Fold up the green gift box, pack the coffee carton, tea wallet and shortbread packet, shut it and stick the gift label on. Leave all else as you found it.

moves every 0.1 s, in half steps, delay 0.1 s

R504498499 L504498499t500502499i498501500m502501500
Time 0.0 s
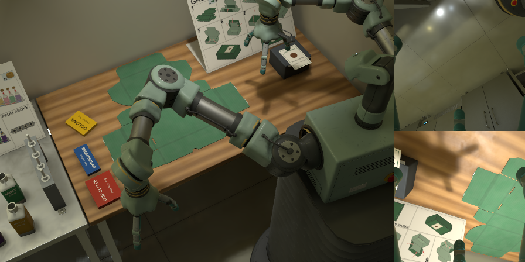C553 R548806560500600500406500467142t500418647i571541647m429541647e619750551 L456799404500600500595500533142t500582647i571459647m429459647e471746471

Lt500516491i494503501m506503501
Lt500527482i479512506m521512506
Lt500525482i479512505m521512505
L501496498i479512503m521512503
Li479512501m521512501
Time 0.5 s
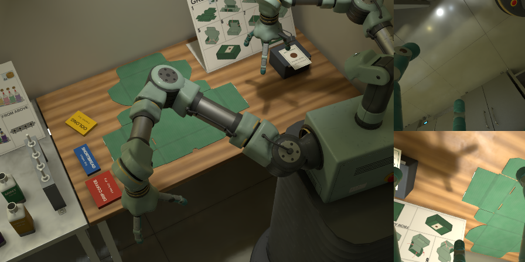C553 R549806561500600500406500467142t500418647i571541647m429541647e619750551 L456799404500600500595500533133t500611627i548472652m452472652e471746471

Li480512499m520512499
Li482510499m518510499
Li484510498m516510498
Li485509498m515509498
Li485508497m515508497
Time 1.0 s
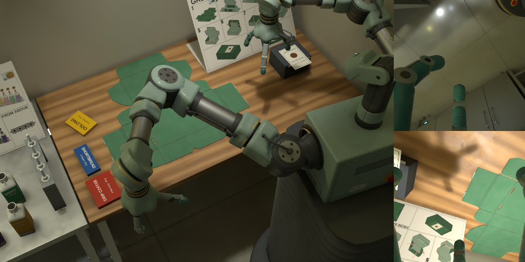C553 R549806560500600500406500467142t500418647i571541647m429541647e619750551 L456799404500600500595500533095t500612626i524486651m476486651e471746471

Li486508496m514508496
Li490506497m510506497
hold
hold
hold
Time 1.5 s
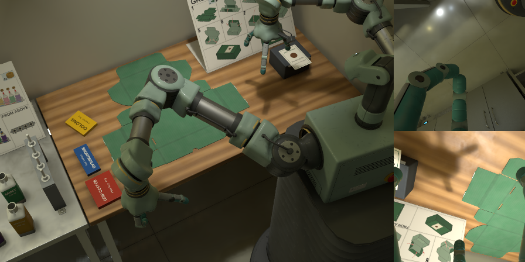C553 R549806560500600500406500467142t500418647i571541647m429541647e619750551 L456799404500600500595500533070t500612626i507496647m493496647e471746471

hold
L506496499
L506494499
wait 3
Rt500492496i498499499m502499499
Rt500479487i489494503m511494503
Rt500474482i479488506m521488506
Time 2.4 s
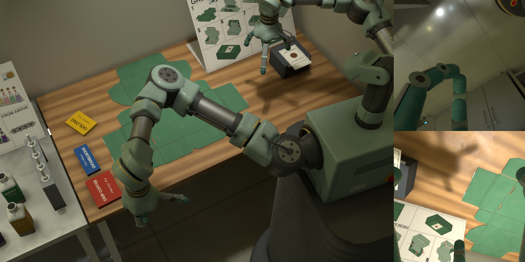C553 R549806560500600500406500467142t500413644i569540647m431540647e619750551 L456798404500600500595500533070t500612626i507496647m493496647e471746471

Rt500480484i479488504m521488504
Ri479488502m521488502
Ri479488500m521488500
Ri482489499m518489499
Ri484491499m516491499
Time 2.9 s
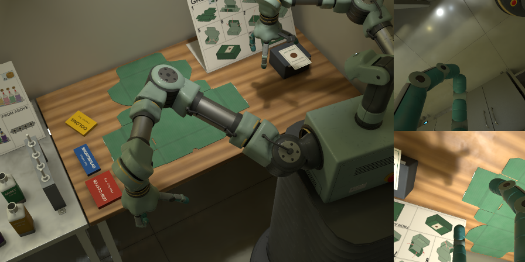C553 R549806560500600500406500467115t500390627i537522652m463522652e619750551 L456798404500600500595500533070t500612626i507496647m493496647e471746471

Ri485491499m515491499
Ri486492498m514492498
Ri486492497m514492497
Ri486492496m514492496
hold
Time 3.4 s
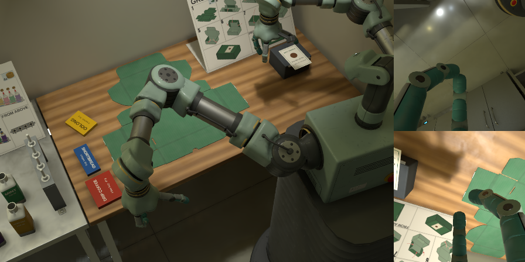C553 R549806560500600500406500467081t500390627i515509649m485509649e619750551 L456798404500600500595500533070t500612626i507496647m493496647e471746471

hold
hold
R503496497
R505494497
hold
R505496497
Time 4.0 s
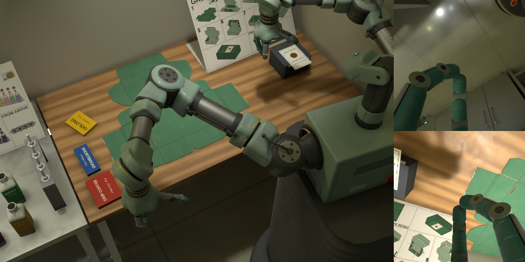C553 R549806560500600500406500467070t500390627i508504647m492504647e619750551 L456799404500600500595500533070t500612626i507496647m493496647e471746471

hold
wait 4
L504496499500502502500
L506494499500504502500
L506492499502506501500
L508492498502508501500e500500500
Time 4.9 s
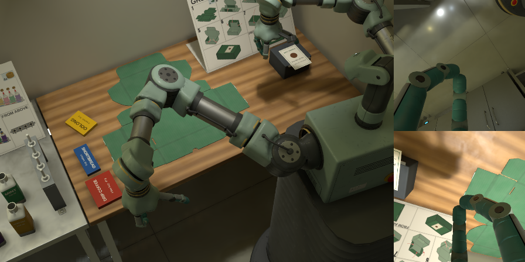C553 R549806560500600500406500467070t500390627i508504647m492504647e619750551 L456798404500600500595500531070t500612626i507496647m493496647e471745471

L508490498502510501500e500502500
L510490498502512501500e500502500
L510490499502514501500e502496500
L510488499505516503500e502494500
L510486499505518503500e501492498
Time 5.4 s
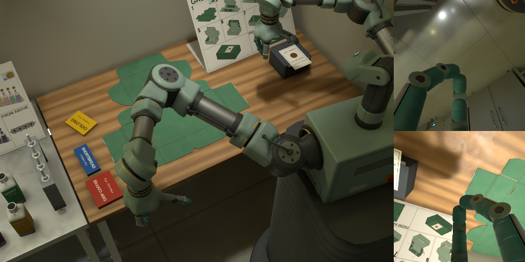C553 R549806560500600500406500467070t500390627i508504647m492504647e619750551 L458797404499600502597501523070t500612626i507496647m493496647e472744470

L512486499505520505500e501492498
L512484499503522505500e501494498
L514484498503524505500e503492497
L516484498505526505500e503490495
L516482498506526507500e503486495
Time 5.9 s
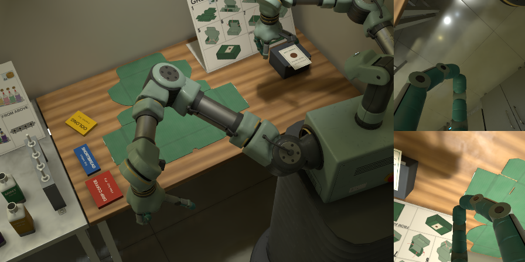C553 R549806560500600500406500467070t500390627i508504647m492504647e619750551 L459794404496600506600503508070t500612626i507496647m493496647e472741469

L516482498506528507500e502486493
L516480498504530509500e503488495
L518480499504532509500e504488493
L518480499505534511500e504486493
L518478499505536511500e504484491
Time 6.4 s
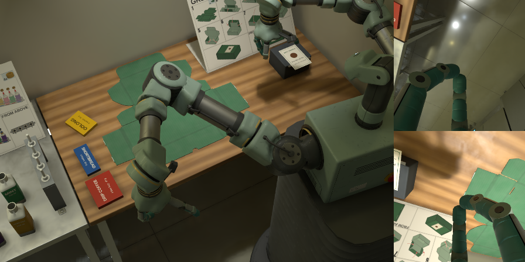C553 R549806560500600500406500467070t500390627i508504647m492504647e619750551 L462791404493599510599509488070t500612626i507496647m493496647e472738467

L518478499505536513500e504484491
L520478499505538513500e505482488
L520478499504538515500e505482488
L520478499504540515500e505482488
L520476499503542518500e505482488
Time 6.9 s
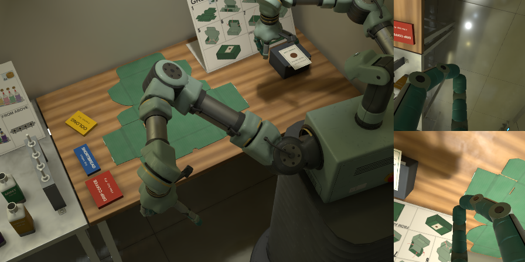C553 R549806560500600500406500467070t500390627i508504647m492504647e619750551 L465787405487598517591519462070t500612626i507496647m493496647e473734464

L522478498503542520500e507482486
L522476498502542522500e507482486
L522478496500544523500e506482484
L522476496498544525500e506480484
L522478496498546525500e506480484
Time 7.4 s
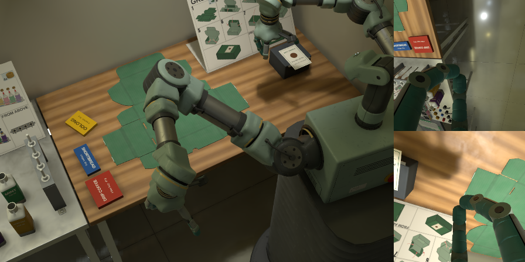C553 R549806560500600500406500467070t500390627i508504647m492504647e619750551 L469783405479595523571531437070t500612626i507496647m493496647e475729459

L520476497497546528500e508480483
L522478496495546528500e508482483
L522476496493544529500e508482483
L524476496489544530500e506484484
L526476495487544528500e505488486
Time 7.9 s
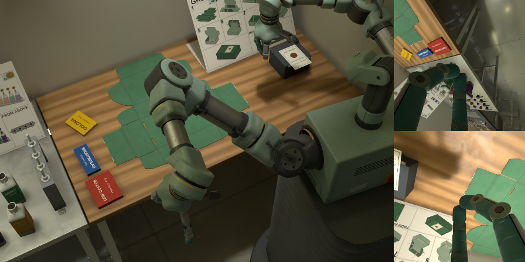C553 R549806560500600500406500467070t500390627i508504647m492504647e619750551 L473778404468590530536541416070t500612626i507496647m493496647e477723453

L532476496480544526500e501498496
L545474499467542515500e494516516
L557472506454534499500e482544542
L564472515448522484500e473568563
L563474521448512474500e470584568
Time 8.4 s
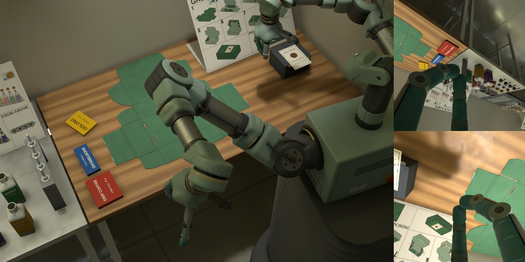C553 R549806560500600500406500467070t500390627i508504647m492504647e619750551 L480773404465591523506527404070t500612626i507496647m493496647e476724455

L561474528449506472500e472594567
L560474532449504472500e475598562
L557476537451502471500e477604555
L554480542451500471500e481606548
L551484547453500471500e480616542
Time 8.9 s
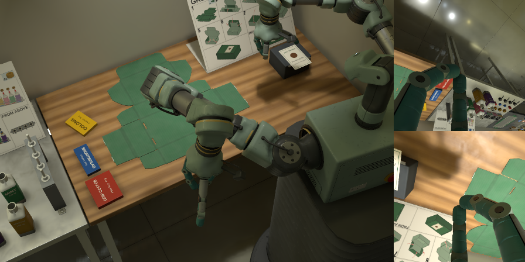C553 R549806560500600500406500467070t500390627i508504647m492504647e619750551 L494768410485598484501484401070t500612626i507496647m493496647e470748469

L548490552454500473500e486614533
L545496554454500475500e488618526
L544500559453496477500e496618526
L541502564448494482500e505622528
L537502573442490492500e515624535
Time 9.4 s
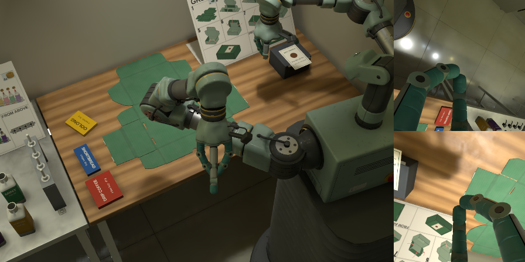C553 R549806560500600500406500467070t500390627i508504647m492504647e619750551 L503766420502588453496453412070t500612626i507496647m493496647e467767473

L533506580435488502500e526632537
L535510586429488512500e534634535
L536516584425488515500
L537520579423488514500
L538522575422488510500
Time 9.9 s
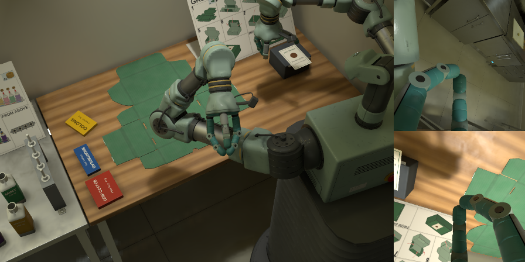C553 R549806560500600500406500467070t500390627i508504647m492504647e619750551 L511767436507555417504416445070t500612626i507496647m493496647e471794479

L535518573420484508500
L528510577413476506500e518608435
L511498590404462504500e503586408
L488490604402448505500e488560389
L467492614403442508500e474528385
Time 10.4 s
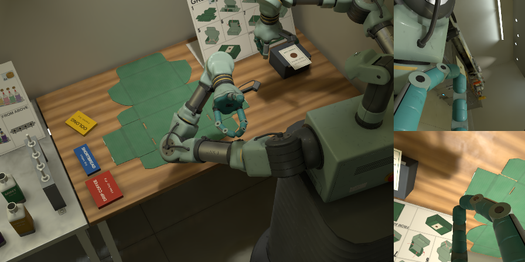C553 R549806560500600500406500467070t500390627i508504647m492504647e619750551 L517768455523488403512402515070t500612626i507496647m493496647e474820463

L468504616410442527500e468496401
L502520603426458556500e469474438
L552534575445482584500e477458489
L593544546465504604500e481450530
L606554526477512611500e486446551
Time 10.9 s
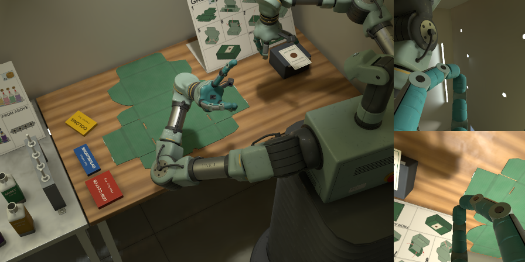C553 R549806560500600500406500467070t500390627i508504647m492504647e619750551 L518771477562458434529434569070t500612626i507496647m493496647e468815452

L600560518485512611500e488442557
L586566513491506608500e491438554
L571570513492500605500e492436550
L556572517495494602500e493436545
L540570521498488598500e494434541
